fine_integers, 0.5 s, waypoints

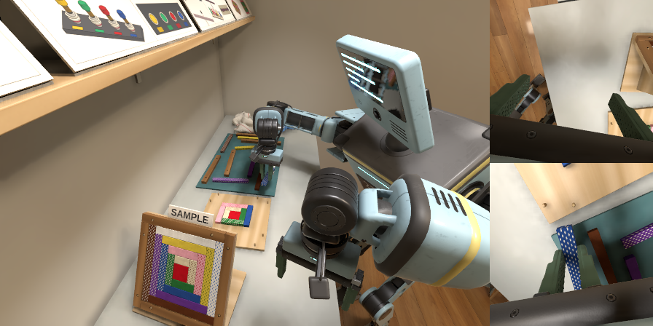R 420 -293 88, 0 0 -100, 70 -72 0, 19. L 579 210 226, 0 -1 -100, 60 -80 0, 110. Base. Camera 779 404 666, -30 -78 -55, -92 38 -3
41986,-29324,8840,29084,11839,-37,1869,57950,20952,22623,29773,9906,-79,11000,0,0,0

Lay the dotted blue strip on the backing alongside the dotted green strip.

51121,-24357,9015,31337,2405,95,1283,57975,20977,22577,29769,9907,-85,11000,3,-1,0
